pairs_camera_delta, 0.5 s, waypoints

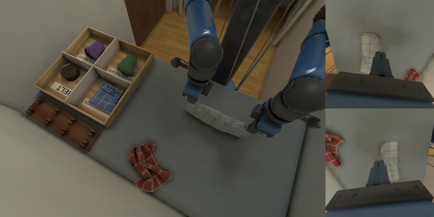R 107 -36 595, 1 42 91, 50 -79 36, 2. L 304 67 545, 2 42 91, -50 79 -36, 2. Base. Camera 731, -4 -37 -93

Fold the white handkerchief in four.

R: position x=-20 y=+49 z=+18 rotation rx=+2.0 ry=+1.1 rz=-0.5 grip=-2 | L: position x=-21 y=+49 z=+18 rotation rx=+2.1 ry=+1.1 rz=-0.5 grip=-2 | base forward=+0 left=+0 turn_left=+0.0
